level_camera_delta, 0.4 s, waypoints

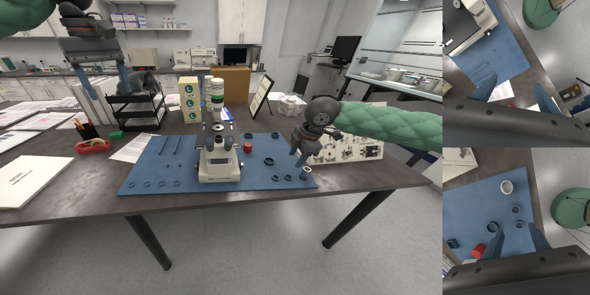R 293 384 441, -1 99 14, 5 14 -99, 52. L -306 120 423, 0 100 0, -67 0 -74, 76. Base. Head -1 36. Camera 1422, 0 60 80, 100 0 0

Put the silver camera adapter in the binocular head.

R585552520484500498500 L500500501 B500500500
